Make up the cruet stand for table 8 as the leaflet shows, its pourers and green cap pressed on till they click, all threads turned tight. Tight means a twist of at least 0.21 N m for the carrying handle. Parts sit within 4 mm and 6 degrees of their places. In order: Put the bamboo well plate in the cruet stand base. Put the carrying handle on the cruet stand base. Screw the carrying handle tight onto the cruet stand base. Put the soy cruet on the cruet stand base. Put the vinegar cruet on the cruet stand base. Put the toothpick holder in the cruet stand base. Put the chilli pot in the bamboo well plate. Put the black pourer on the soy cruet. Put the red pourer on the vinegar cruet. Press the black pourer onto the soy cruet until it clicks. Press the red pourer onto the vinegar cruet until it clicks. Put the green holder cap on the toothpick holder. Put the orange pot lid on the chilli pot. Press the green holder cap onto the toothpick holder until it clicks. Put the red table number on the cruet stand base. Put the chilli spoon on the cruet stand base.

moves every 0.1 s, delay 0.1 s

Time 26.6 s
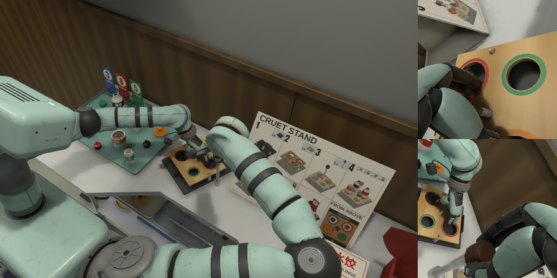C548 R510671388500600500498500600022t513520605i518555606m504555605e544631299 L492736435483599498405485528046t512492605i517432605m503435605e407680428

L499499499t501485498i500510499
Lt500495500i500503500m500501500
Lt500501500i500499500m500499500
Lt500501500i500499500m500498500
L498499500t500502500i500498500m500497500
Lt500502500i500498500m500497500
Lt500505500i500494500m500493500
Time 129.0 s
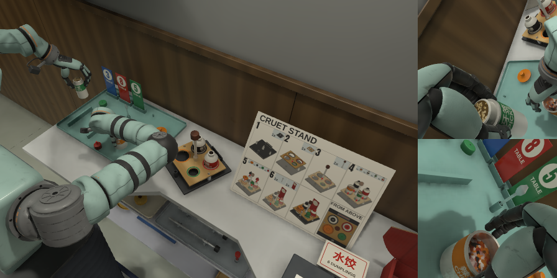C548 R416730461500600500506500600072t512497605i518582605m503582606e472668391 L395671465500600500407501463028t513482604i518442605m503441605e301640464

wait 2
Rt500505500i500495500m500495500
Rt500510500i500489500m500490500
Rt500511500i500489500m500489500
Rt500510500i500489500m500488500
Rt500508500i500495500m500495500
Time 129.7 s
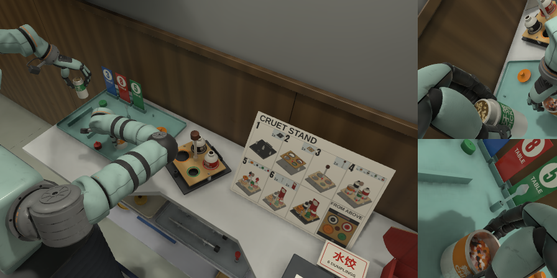C548 R416730461500600500506500600055t513505605i518572605m503573606e472668391 L395671465500600500407501463028t513482604i518442605m503441605e301640464

Rt500499500i500501500
Rt500506500i500496500m500498499
Rt501515498i500490499m500495498
Rt501522496i500486498m501492498
hold
R500492499t501522496i499484497m501490498
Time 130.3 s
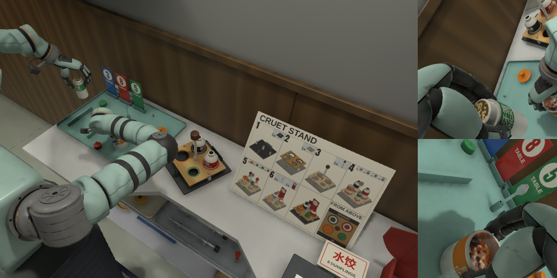C548 R416730461500600500506500600045t513510605i518568605m503568605e472668391 L395671465500600500407500463028t513482604i518442605m503441605e301640464

R500480499m500490498
R504468495
R511459489t502523496i499485498
R519459482500499501500
R528463475
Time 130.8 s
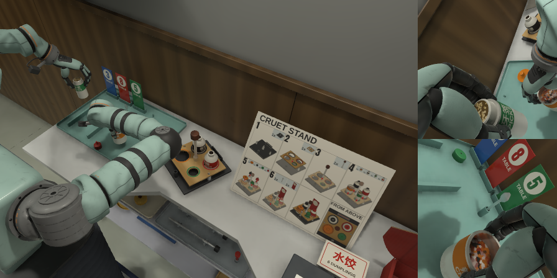C548 R419718459500600500506500600045t513510605i518567605m503567605e476661390 L395671465501600500407501463028t513482604i518442605m503441605e301640464

R533466470500498500500
R534467468
R534468469499499500500e528473463
R534467469499498500500
R534467469
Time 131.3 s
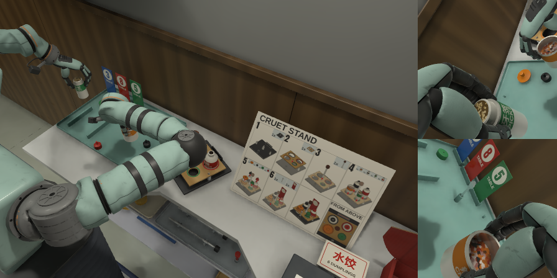C548 R436700444499600501504499600045t513510605i518567605m503567605e493648373 L396671465500600500407500463028t513482604i518442605m503441605e301640464

R534467469499499500500
R534467469499498500500
R534467470
R534468470500498500500
R533469470
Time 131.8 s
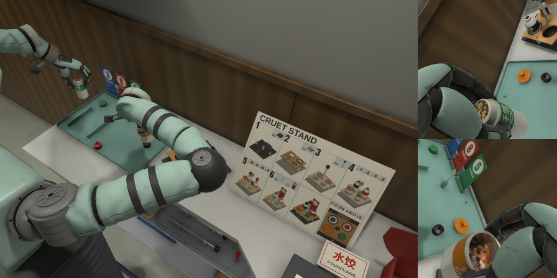C548 R454683428499600500501500600045t513510605i518567606m503567605e502636347 L396671465500600500407501463028t513482604i518442605m503441605e301640464

R528472474499499499500
R521478480499499499500
R513486488
R506493495
hold
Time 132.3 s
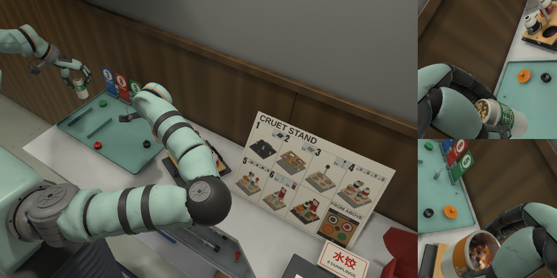C548 R468671416500600500498500600045t513510605i518567606m503567605e503630327 L396671465500600500407500463028t513482604i518442605m503441605e301640464

R499498499500500500500
L499498499
R499498499 B500496500
B500485500
B500470501
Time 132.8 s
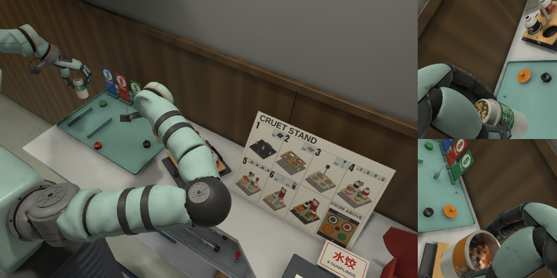C548 R468671416500600500498500600045t513510605i518567606m503567605e503630326 L396671465501600500407501463028t513482604i518442605m503441605e301640464

B499457501
Lt500488497i499507499 B499448500
B499446500
B500449501
B500458501
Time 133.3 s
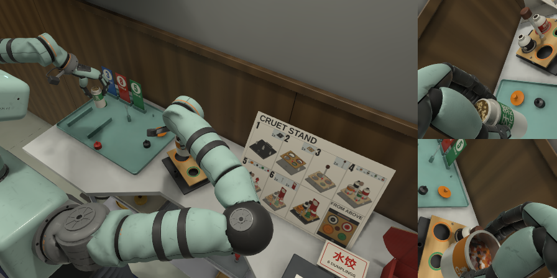C548 R492671400499600500498500600045t513510605i518567606m503567605e527630311 L419671449500600501407500463028t513482604i517442605m503441605e325640447

Rt500523496m501491499 B500471500
B499486500
hold
hold
Rt502521496i500486497m500491498 L498498499500501500500
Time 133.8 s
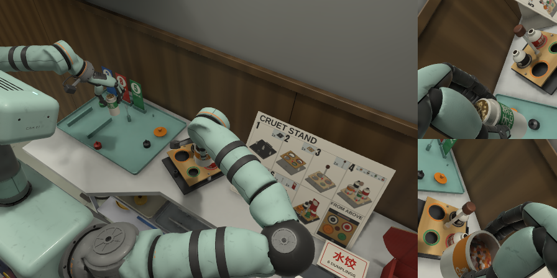C548 R499671396500600500498500600045t512510605i518567606m504568606e534630307 L426671444500600500407500463028t513482604i517442605m503441605e331640442

L502498498
hold
Ri499488498m500492498
Rt502521497
hold
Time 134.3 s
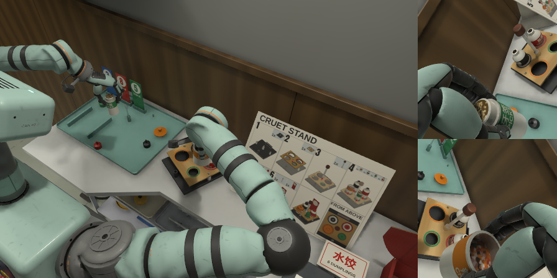C548 R499671396500600500498500600045t512509604i518566605m503567606e534630306 L426671444500600500407500464028t513482604i517442605m503441605e331640443

hold
R494497510500501500500
R490497521500502500500
R485497532500503499500
R481496540500505499500
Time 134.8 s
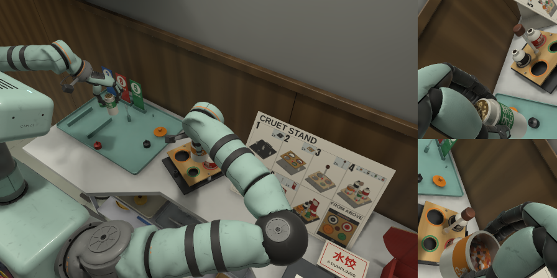C548 R497670400500600500499500600045t512509605i518566605m503567605e534630312 L426671444500600500407500463028t513482604i517442605m503441605e331640443

R479495544500505499500
R478495544500505498500
R478495544501505498500
R478496544501505499500
R480503541501505499500
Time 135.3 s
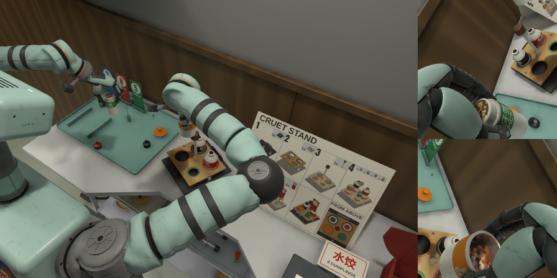C548 R486669424502600498508501600045t512509605i518566605m503567605e527629341 L426671444500600500407500464028t513482604i517442605m503441605e331640443

R483512535501504499500
R489523522
R495531510501501500500
R499534502
R500534499
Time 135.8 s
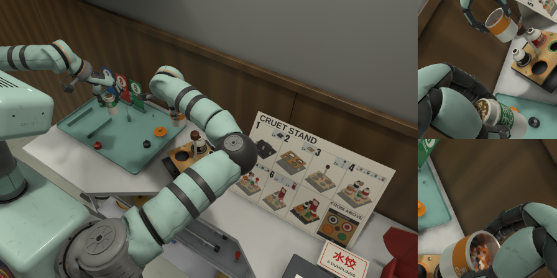C548 R478679441503600498514502599045t513509605i518566605m503567605e518634357 L426671444500600500407500464028t513482604i517442605m503441605e331640443

R500533498
R500533498
R500534499
R501534499
R500533498
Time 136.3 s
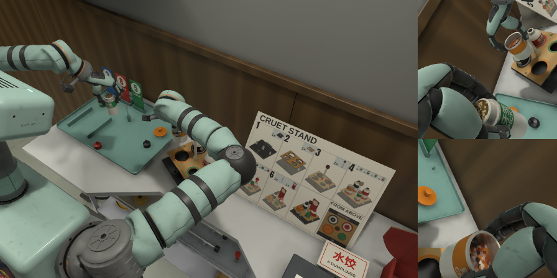C548 R478699441503600498514501599045t513509605i518566605m503567605e519646359 L426671444500600500407500464028t513482604i517442605m503441605e331640443

R500532498
R500527498
R500521498
R500511498
hold
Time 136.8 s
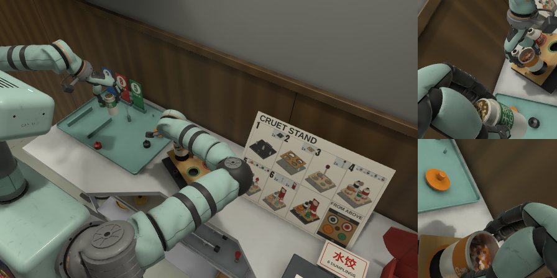C548 R478716441503600498515501599045t513509605i518566605m503567605e518656359 L426671444500600500407500464028t513482604i517442605m503441605e331640443

hold
hold
hold
R501501499e499499501
R501504499501500500500
R500505498
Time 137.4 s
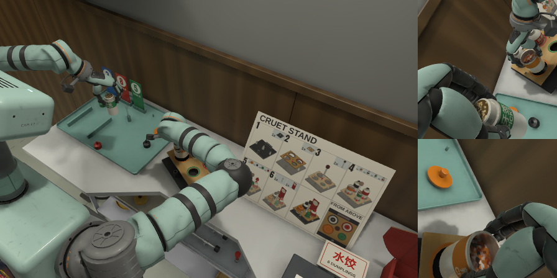C548 R479718441503600498514501599045t513509605i518566605m503567605e518657359 L426671444500600500407500464028t513482604i517442605m503441605e331640443

R500505498
R500504498
R500504498
R500506499
R500507499
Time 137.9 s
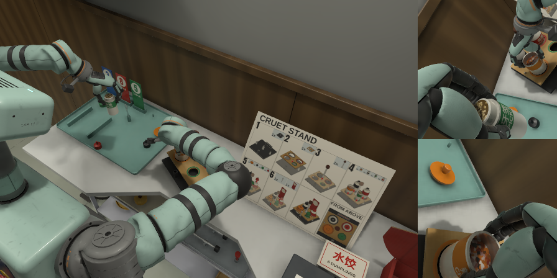C548 R479721441503600499514500599045t513509605i518566605m503567605e518659359 L426671444500600500407500464028t513482604i517442605m503441605e331640443

R500508498
R500508498
R500508499
R500508499
hold
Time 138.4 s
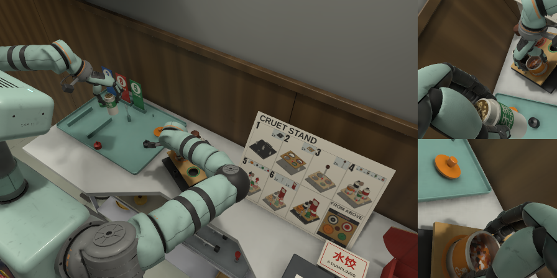C548 R479727441503600499514500599045t513509605i518566605m503567605e517663359 L426671444500600500407500464028t513482604i517442605m503441605e331640443

hold
R500498498
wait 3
R500499499t501511499i500494499m500496499
Rt500501500i500499500m500499500
Rt500499500i500501500m500501500
Rt500499500i500502500m500502500
Rt500499500i500502500m500503500
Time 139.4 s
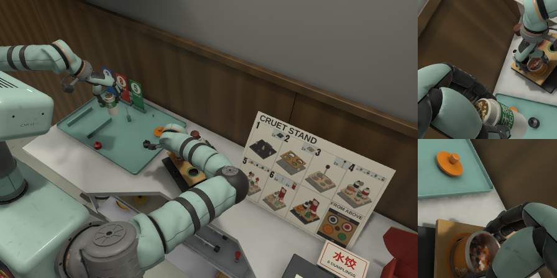C548 R479728441503600499514500599049t512507605i518568605m503568605e517664359 L426671444500600500407500464028t513482604i517442605m503441605e331640443

Rt500498500i500503500m500503500
Rt500493500i500508500m500508500
Rt500495500
Rt500497500m501505500
hold
R500491499
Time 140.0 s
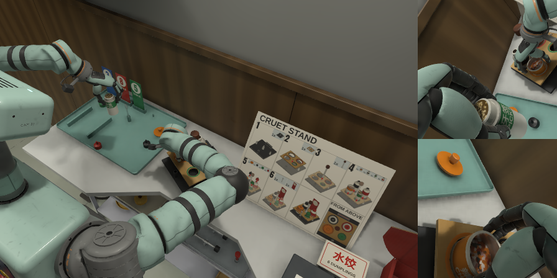C548 R479728441503600499514500599062t512501605i518576605m503576605e517664359 L426671444500600500407500464028t513482604i517442605m503441605e331640443

R500480499t500501500
R500468498 L505501496500501500500
R500459498 L514506493500504500500
R500455499e503470501 L525511490500507500500
R500455499 L534517487500509500500
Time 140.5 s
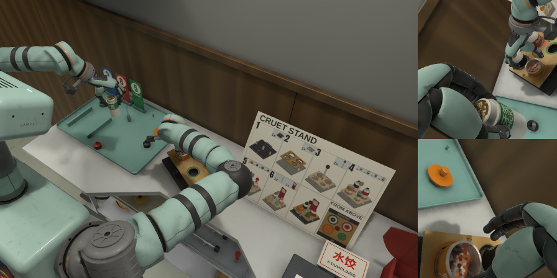C548 R478716441503600500514500599062t512502605i518577605m504577605e518657359 L429673443500600500406500466028t513482604i517442605m503441605e334641444

R502455496 L540520485500511500500
R504454491 L542521483500511500500
R507457482500498500500 L542521482500511499500
R512464470500496500500 L542521482500512499500
R517470461500496501500 L542522482500512499500
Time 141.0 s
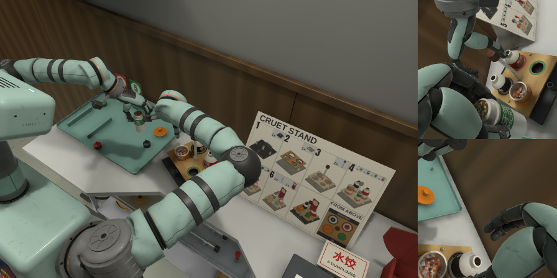C548 R480692437503600500513500599062t512502605i518577605m504577605e522641354 L450684436500600499401500485028t513482604i517442605m503441605e356652450

R520475456499495501500 L542521483500511499500
R521478454499495501500 L543521483500511499500
R520479453500495501500 L542522483500512499500
R519480454500495501500 L541522484500512499500
R519480455499495501500 L541522484500511499500
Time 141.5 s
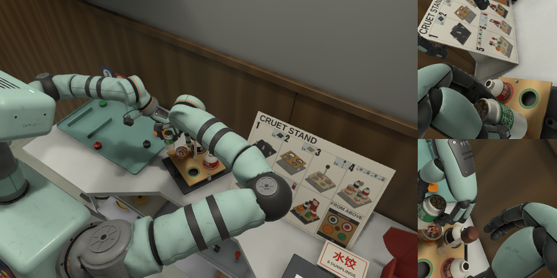C548 R491678414502600501504499600062t512502605i518577605m504577605e532633329 L474697427500600498400500508028t513482604i517442605m503441605e380663447

R516482462499496501500 L535525487500509499500
R512486471499497501500 L523529491500506499500
R507491482 L511530495500504499500
R502496493499499500500 L503526499
L499517501
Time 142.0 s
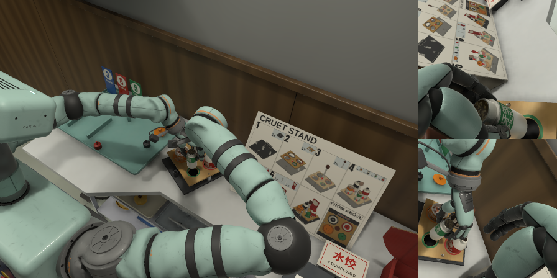C548 R499670395500600501498499600062t512502605i518577605m504577605e533629306 L490714421499600498403500523028t513482604i517442605m503441605e396674438

L498506501
hold
Lt500489498i500508498
hold
hold
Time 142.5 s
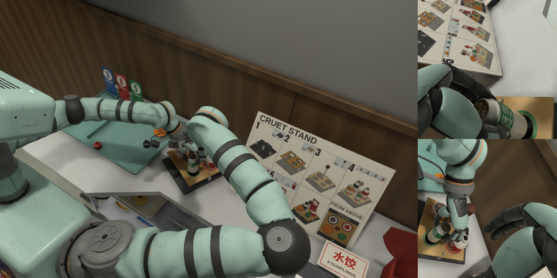C548 R499670396500600500497500600062t512502605i518577605m504577605e533629306 L490717421500600498403500523028t513482604i517442605m503441605e395676438

hold
R497499501 L497498501t501492499i500506499m501503500
L497498501t501493499i500505499
R497498500
Lm500503499
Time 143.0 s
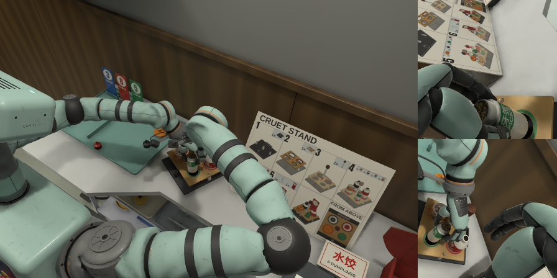C548 R499671396500600500497500600062t512502605i518577605m504577605e533629306 L490717421500600498403500523029t512482604i518442605m504441606e395676438

hold
hold
L499501499502500499500
L500503498504500498500
L500504497
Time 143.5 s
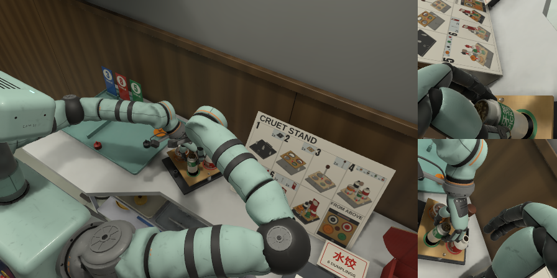C548 R499671396500600500497500600062t512502605i518577605m504577605e533629307 L490718421500600499403501523029t512483604i518442605m504441606e395676438

L500504498501500500500
L499504500
L498504500
L498505500
L499507499
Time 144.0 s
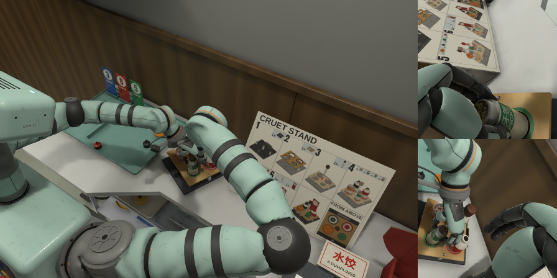C548 R499671396500600500497500600062t512502605i518577605m504577605e533629307 L490721421501600502403501523029t512483604i518442605m504441606e395678437

L499509499
L499509500
L498508500t502492498
L498508499
L499505499
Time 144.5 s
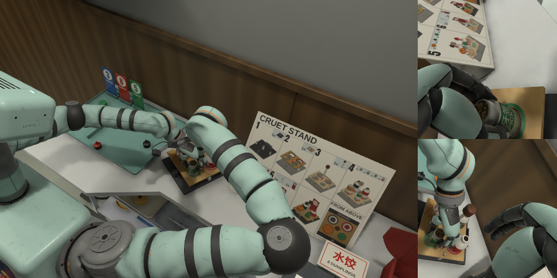C548 R499671396500600500497500600062t512502605i518577605m504577605e533629307 L490726421501600502403501523029t513483604i518442605m504441606e395681436

hold
hold
Lt500493499m500502499
Lt500497500i500502500m500501500
L498499500t500501500i500499500m500499500
Lt500501500
